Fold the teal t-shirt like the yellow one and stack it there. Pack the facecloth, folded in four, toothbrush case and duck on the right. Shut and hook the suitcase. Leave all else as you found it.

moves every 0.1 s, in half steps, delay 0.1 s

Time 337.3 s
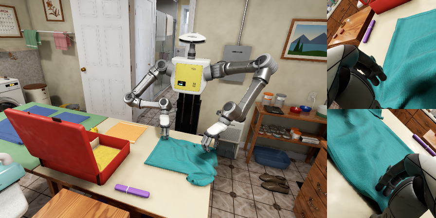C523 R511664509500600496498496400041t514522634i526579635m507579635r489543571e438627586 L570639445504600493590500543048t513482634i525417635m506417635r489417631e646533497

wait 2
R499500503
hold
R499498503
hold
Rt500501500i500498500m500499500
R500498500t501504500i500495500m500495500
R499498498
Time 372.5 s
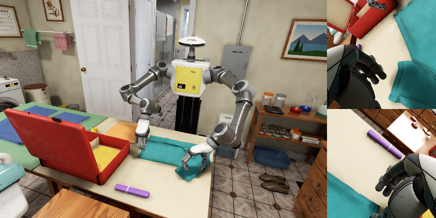C523 R478649458501600505476505403040t514523634i525579635m507579635r490543571e437604557 L544651418494598483600505494055t513485634i525413636m506413635r489413631e620570487

Re499518492 L501496504e494520500
R499498503e499518492 Le494520500
R499498503e500514494 L501498502e492518501
R501500502e502512493 Le491518499
hold
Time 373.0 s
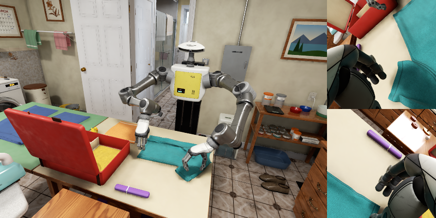C523 R478648458501600505476505403040t514523634i525579635m507579635r490543571e436608556 L544651418494598483600505494055t513485634i525413636m506413635r489413631e621572487

hold
hold
hold
hold
hold
R503498508 L503498508 B502500500
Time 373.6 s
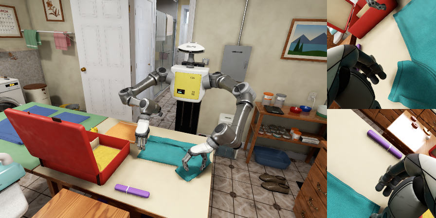C523 R478649458501600505476505403040t514523634i525579635m507579635r490543571e436608555 L544651418494598483600505494055t513485634i525413636m506413635r489413631e621572487

R504498511 L505498513 B504500500
R504498518 L506498517 B507500500
R505500521 L507498521 B510500500
R508498525 L508498525 B513500500
R509500526 L508500529 B515500500
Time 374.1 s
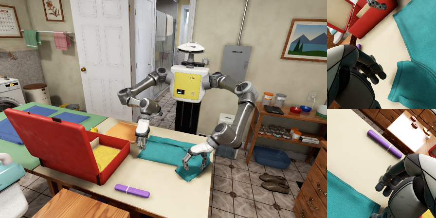C523 R478648458501600505476505403040t514523634i525579635m507579635r490543571e433609554 L545651418494598483600505494055t513485634i525413636m506413635r489413631e624569484

R510498528 L510498530 B515500500
R508498531 L510498530 B515500500
R510498530 L510496530 B514500500
R509498526 L508496529 B513500500
R507498521500500500500 L508498523 B511500500
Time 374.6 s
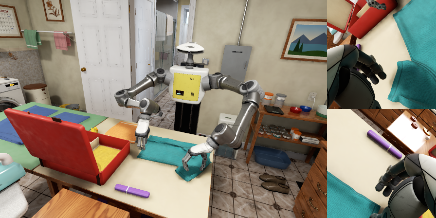C523 R478649458501600505476505403040t514523634i525579635m507579635r490543571e429611550 L544651418494598483600505494055t513485634i525413636m506413635r489413631e628566479

R504498518 L506498517 B509500500
R502500512 L504498511 B506500500
R501498508
hold
hold
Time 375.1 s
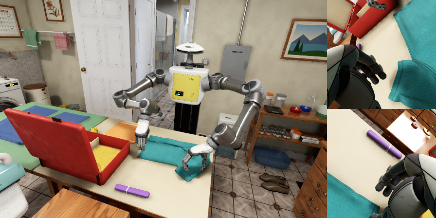C523 R478648458501600505476505403040t514523634i525579635m507579635r490543571e427611549 L545651418494598483600505494055t513485634i525413636m506413635r489413631e629565476

hold
R500500500
hold
hold
hold
L493498504501506497500t500498500i499502500m500502500r500502500
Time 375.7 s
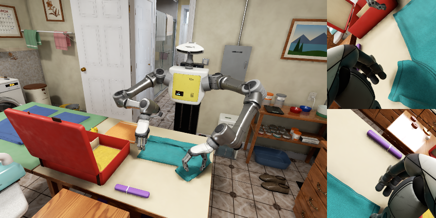C523 R478649458501600505476505403040t514523634i525579635m507579635r490543571e427611548 L544651418494598483600505494055t513485634i525413636m506413635r489413631e628565476

L487498506503514497500t500496500m500501500
L481500506507522496500t500491500i499505500m500502500
L480504509508524493500t500499500i500501500m500501500
L481508506508528493500
L483510506508530493500
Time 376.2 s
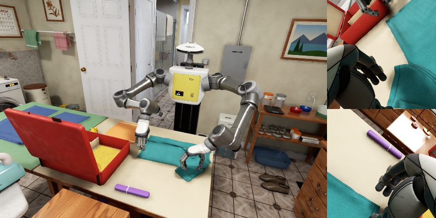C523 R478649458501600505476505403040t514523634i525579635m507579635r490543571e427611548 L540652419495599489597502476049t513481634i524416636m506415635r489415631e619568474

L485516505509530490500
L487518506509530490500t500501500
L491522505508526493500
L497526503504520494500
L499538503503512497500
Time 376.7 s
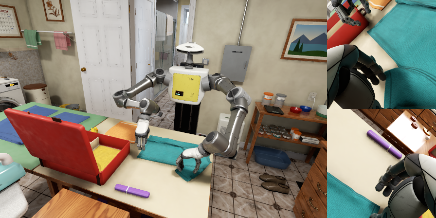C523 R478649458501600505476505403040t514523634i525579635m507579635r490543571e427611548 L538657420499600497589499454051t513483634i525416636m506415635r489415631e604579473

L501544504
L502532506
hold
hold
L501496504
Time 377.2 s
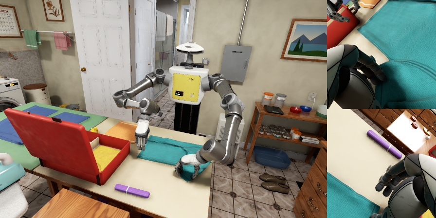C523 R478649458501600505476505403040t514523634i525579635m507579635r490543571e427611549 L538664420500600498587499451051t513483634i525416636m506415635r489415631e601585474

hold
hold
L501500504
L501500504
L501500504
hold
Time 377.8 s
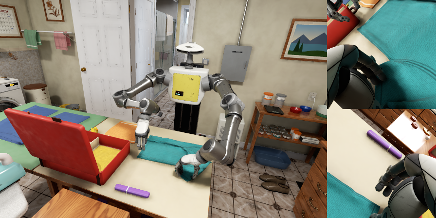C523 R478649458501600505476505403040t514523634i525579635m507579635r490543571e427611549 L538665420500600498587499451051t513483634i525416636m506415635r489415631e601585474

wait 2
L505498502t500497500i500504500m500503500r500504500
L507498502t501493500i500507500m500507500r500507500
L507498502t502490500i500510500m500510500r500510500
L507498502t502490500i500506500m500511500
L507498502t500497500i500506500m500505500r500505500
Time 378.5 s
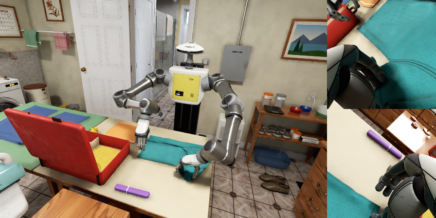C523 R478649458501600505476505403040t514523634i525579635m507579635r490543571e427611549 L538665419500600498587499451035t514475634i525424636m506423635r489423631e601586474

L507498502t500498500i500504500m500504500r500504500
L506498500t500498500
L508498499t500495499i500503499r500505500
L509498501t501488497i499507498m500504499r500506500
L507498502t501485496i499509497m500505498r500506500
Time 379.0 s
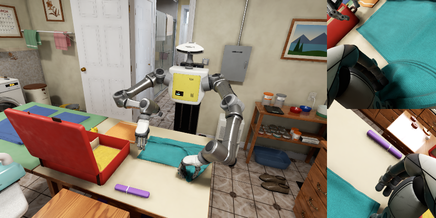C523 R478649458501600505476505403040t514523634i525579635m507579635r490543571e427611549 L540665418500600498587499451024t515469633i525429635m506429635r489430632e602587474

Lt500490498m500504499
L501496504t499497500i500503500r500502500
Lt498503501i500500501r500502500
Lt498505501i501499501r500502500
Lt499504502m500501501r500503500
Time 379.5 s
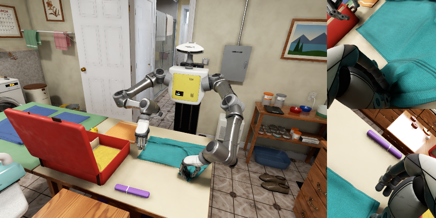C523 R478649458501600505476505403040t514523634i525579635m507579635r490543571e427611549 L541665418500600498587499451010t517461632i524436634m506433634r489436631e602587474

Lt499504502i501498501
Lt499503501m500500501
Li500499501m500501500r500502500
hold
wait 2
L505498502t500493499i500504499m500503500
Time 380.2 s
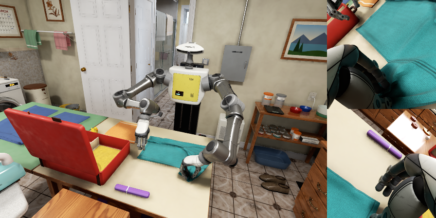C523 R478649458501600505476505403040t514523634i525579635m507579635r490543571e427611549 L541664418500600498587499451014t516466633i525435635m506434635r489439632e602587474

L507498502t502481494i499510497m500506498
L507498502t503471488i498516494m500509496
L507498502t503473488i498516494m500509496r500502500
L507496502t502478489
L507496502t502478489i497515494m499507498r500502500
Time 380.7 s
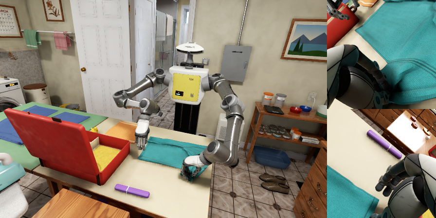C523 R478649458501600505476505403040t514523634i525579635m507579635r490543571e427611549 L542664417500600498587499451000t518453631i526440634m507440633r489441632e602587474

L507496502t502477489i496516493m499508497r500502500
L507498502t502478489i496517493r500502500
Lt501482491m500508497r500503500
L503498503t501482491
Lt501482491i497517492
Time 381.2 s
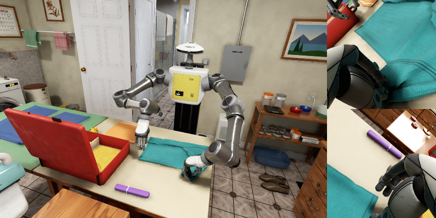C523 R478649458501600505476505403040t514523634i525579635m507579635r490543571e427611549 L543664417500600498587499451000t519448629i524441635m506442634r489444632e602587474

Lt501482491i497518492m500508497
Lt501481491r500501500
Lt501481490
Lt501480490i499519492m500508496
Lt501480490m500509496r500501500
Lt501480489i499520491
L501494504499498503500t502480489
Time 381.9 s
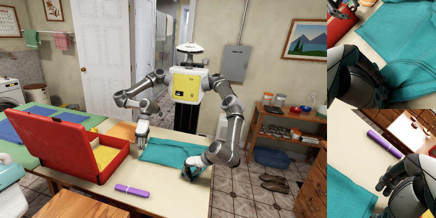C523 R478649458501600505476505403040t514523634i525579635m507579635r490543571e427611549 L543664417500600498587499451000t519447630i529444634m506442635r489446632e602587474

L503490503t502480489r500501500
L507486502500496506500t502480489i492512494m499510495
L510486503503496508500t502480489
L513490502503494508500t501480489i492513494
L515494499500496506500t501482490i493517492
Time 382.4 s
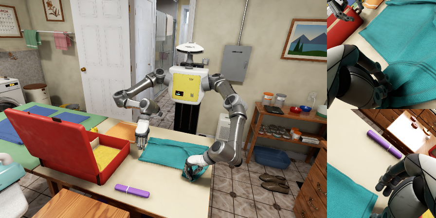C523 R478649458501600505476505403040t514523634i525579635m507579635r490543571e427611549 L544662416495600499589504455000t520445629i526440636m505448632r489447632e606586474

L520496497500496506500t501482491r500501500
L526496495502498506500t501482490i497522490
L528498497502498506500t501482490m500503499
L528498495500498506500t501481490
L526496495500496506500t501482490
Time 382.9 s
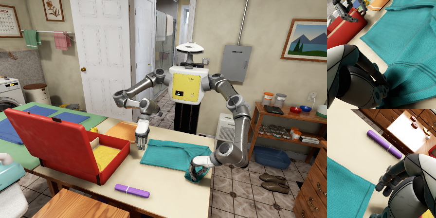C523 R478649458501600505476505403040t514523634i525579635m507579635r490543571e427611549 L550662414489599499590509457000t520445629i525439636m505450632r489448632e611587474

L522498497501498504500t501482490m501503499
L513498502t501482490i496523490
L506498504500500500500t501481490r500501500
Lt501481490
L499498504t501481489m499504498
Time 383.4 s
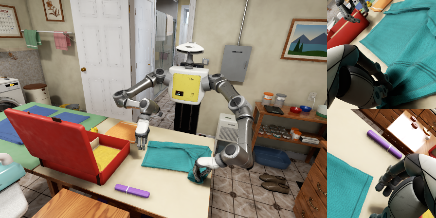C523 R478649458501600505476505403040t514523634i525579635m507579635r490543571e427611549 L553662413488599500590511457000t520444629i529442635m506449632r489449632e613588474

Lt501481489
Lt501481489
Lt501481489
Lt501481489i492520491
R501498502t500498500i500501500m500501500 L502496506t501481489
R503498497500498500500 L501490510497496499500t501481490
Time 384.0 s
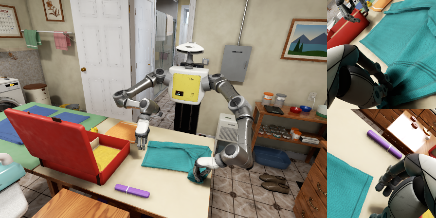C523 R478649458501600505476505403040t514522634i525579635m507579635r490543571e427611548 L553662413488599500590511457000t520444629i527440636m505453631r489449632e613588474

R507498489t500499500 L499480515495492498500t501481490
R511498483500496500500 L498472520493490498500t501481490i494523490
R512500481 L499470522493490498500t501481489m500501500
R514500478498494501500 L498470526493488498500t501481489e535448505
R513498476498494501500 L497468528491488499500t501481489m500502500
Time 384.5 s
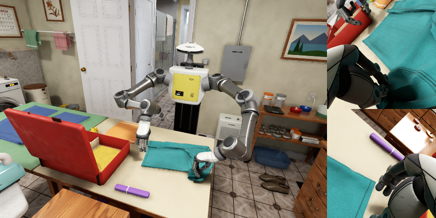C523 R481649452501600505480505402042t514521634i526580635m507580635r490543571e430611545 L552655418491599492594506466000t520444630i527440637m505454631r489449632e623575475

R513498476500494500500 L499466534489488499500t501481488i493524489
R517500475500494500500 L500466538489490499500t501480488
R518500473498494501500 L499466540490490501500t502480488
R516500471497494499500 L500468542490490501500t501480489
R516500471499494498500 L501470546490490501500t501480489
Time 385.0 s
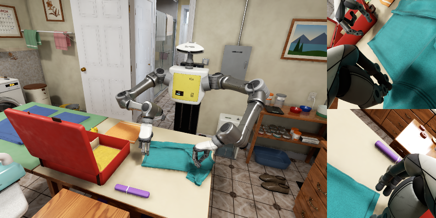C523 R484649446501600505484505401042t514521634i526580635m507580635r490543571e435610540 L552648426492598483596503474000t520443630i527440637m505455631r489449632e635562479

R514500474500494500500 L500470549489492499500t501480488r500498500
R515498476498494501500 L500472549489492499500t502480488r500496500
R513498476 L499474547490492501500t502480488
R512498479498496501500 L501478546492492501500t503485491i494521491m500499500
R512500481500496500500 L502480542494494500500t502493495i495517494m501497501
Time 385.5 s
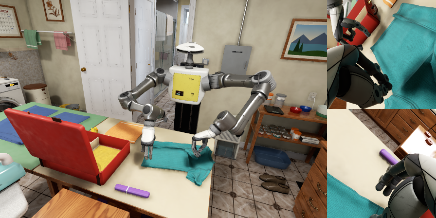C523 R488650439500600506489506401042t514521634i526580635m507580635r490543571e440609535 L552642437494596473598501481000t520444630i527440637m505454631r489445632e643551484

R509498484499496498500 L502484537494496500500t500501499i497512497m501495503
R508498487497496499500 L500488532496496499500t498509502i499507499m501493504
R502498493498498501500 L498492520t498509502i499504499
L499494509
L499498504500500500500
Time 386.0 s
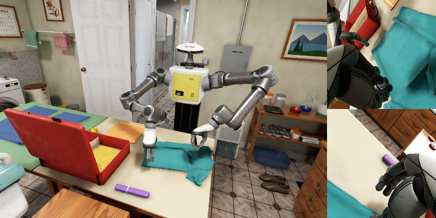C523 R490650435500600505491505401042t514521634i526580635m507580635r490543571e443608533 L552640442495595470599500484000t519451631i527443636m506452632r489445632e644546486

Lt499504501
L499498503i500501500
Lt499504501m500494503
hold
L498498501t499505501i499501500
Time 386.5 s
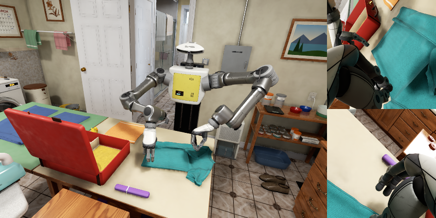C523 R490650435500600505491505401042t514521634i526580635m507580635r490543571e443608533 L552640442495595470599500485000t518452631i527443637m506450634r489445632e645546486

hold
hold
L499498503t501494498i499504499m500502499
Lt504481492i498511496m500506497
Lt505475488i497514494m499509495
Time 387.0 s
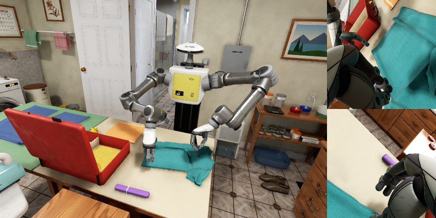C523 R490650435500600505491505401042t514521634i526580635m507580635r490543571e443608533 L552640442495595470599500484000t518453631i526445636m506447635r489445632e644546486

L501500497t504481490i497511495m500503497r500496500
L502502489502500499500t499506499i498492501m501486501r500487501
L504506480504500501500t494533503i499472503m501471503r500477501
L506508475504500501500t493538504i501469503m501466504r500476500
L507510470505498502500t495531503i501479501m500479501r500484499
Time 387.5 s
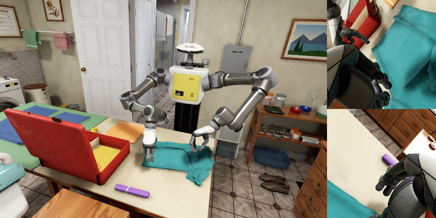C523 R490650435500600505491505401042t514521634i526580635m507580635r490543571e443608533 L553641438495596472599501484033t515474632i528423639m506425635r489424632e644550485

L508510468507498502500t498513501i498487499m500489500r500490499
L509510463507498502500i497494498
L508510461506500500500t500500501i498498498
L508512461506500500500t500499501
L507512459507500502500i499502499
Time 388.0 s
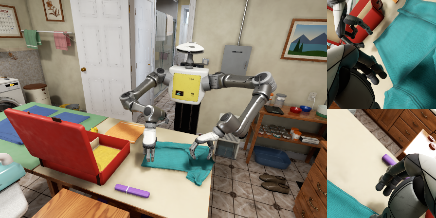C523 R490650435500600505491505401042t514521634i526580635m507580635r490543571e443608533 L556645428494598479599503485056t513486634i526413636m506414635r489414631e642556482

L508514461507498502500t500499500
L509512463506498500500t500499500
L507510466506498500500t500499500
L506508468506498500500t500499501i500501500
L505508473504498501500
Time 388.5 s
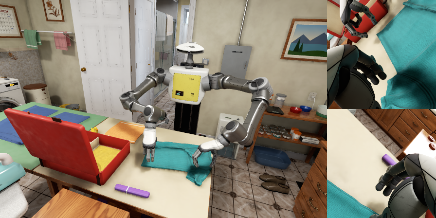C523 R490650435500600505491505401042t514521634i526580635m507580635r490543571e443608533 L558648418493599486599505487054t513485634i525414636m506414635r489414631e637563479

L505506477503500501500
L504504486502500499500t500499500
hold
L499496503
hold
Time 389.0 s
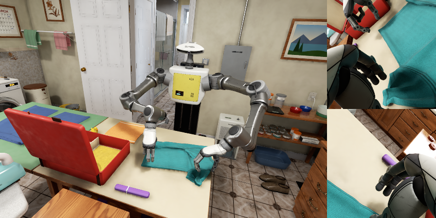C523 R490650435500600505491505401042t514521634i526580635m507580635r490543571e443608533 L558649415493599487599505487053t513484634i525414636m506414635r489414631e635566478

hold
hold
L491500499502502499500
L481504494503506497500
L472508493502510495500
L470512493504512494500
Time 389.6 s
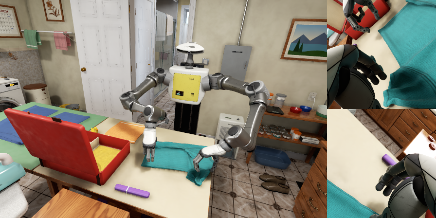C523 R490650435500600505491505401042t514521634i526580635m507580635r490543571e443608533 L555650414494599489598504483053t513484634i525414636m506414635r489414631e630568476

L472516493504514494500
L475520494506514494500
L482524498506514494500
L487528500504512494500
L494530502
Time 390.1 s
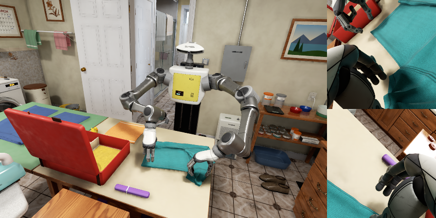C523 R490650435500600505491505401042t514521634i526580635m507580635r490543571e443608533 L550656412498600495596501472053t513484634i525414636m506414635r489414631e616576474

R501498504 L499532503
L501530504500500500500
L501526504
L501516504
hold
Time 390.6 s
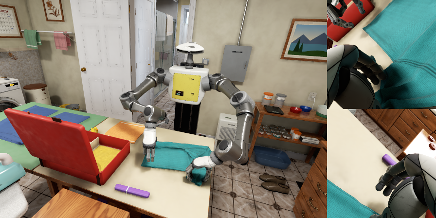C523 R490650436500600505491505401042t514521634i526580635m507580635r490543571e443608533 L550664412498600496596500471053t513484634i525414636m506414635r489414631e614583474

hold
hold
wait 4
L501498504t501497500i500504500m500504500r500504500
L503498503t501495500i500506500m500505500r500505500
L505496502i500506500m500505500r500505500
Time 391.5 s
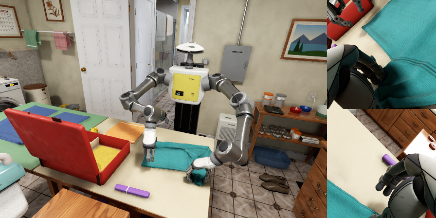C523 R490650436500600505491505401042t514521634i526580635m507580635r490543571e443608533 L550664412498600495596500471048t513481634i525418636m506417635r489417632e614583474

Lt501495500i500507500m500505500r500505500
L503498503t501496500i500507500m500505500r500505500
L503498503t501496500i500507500m500505500r500505500
L503498503t501496500i500507500m500505500r500505500
L503496503t501495500i500507500m500505500r500505500
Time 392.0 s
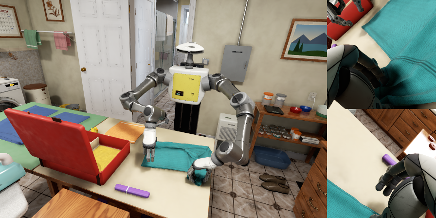C523 R490650436500600505491505401042t514521634i526580635m507580635r490543571e443608533 L551664412498600495596500471031t514474634i525429636m506426635r489425632e615583474

L503498503t501495500i500507499m500505500r500506500
L505498502t501495500i500507499m500505500r500506500
Lt501495500i500507500m500505500r500506500
L503496501t501495500m500505500r500506500
L503496501t501495500i499505500m500505500r500506500
